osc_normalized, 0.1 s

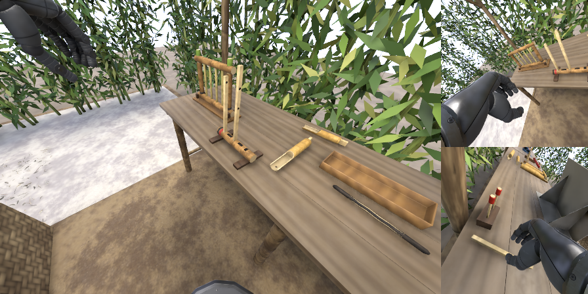R 350 -802 74, 7 -16 -99, -90 -43 1, 34, tips 15 22 124, 21 71 125, 4 71 125, -12 72 122, -28 74 109. L 462 297 413, 25 -4 -97, -95 17 -26, 35, tips 15 -22 125, 21 -71 125, 4 -72 125, -13 -72 121, -28 -74 110. Base. Camera 165 4 488, 73 5 -68, 6 -100 -1

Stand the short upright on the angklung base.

[-0.002, -0.001, -0.026, 0.000, 0.000, 0.000, 0.29, 0.000, 0.000, 0.000, 0.000, 0.000, 0.000, 0.000, 0.000, 0.000, 0.000, 0.000, 0.000, 0.000, 0.000, 0.000, 0.000, 0.000, 0.000, 0.000, 0.000, 0.000, 0.27, 0.000, 0.000, 0.000, 0.000, 0.000, 0.000, 0.000, 0.000, 0.000, 0.000, 0.000, 0.000, 0.000, 0.000, 0.000, 0.000, 0.000, 0.000]
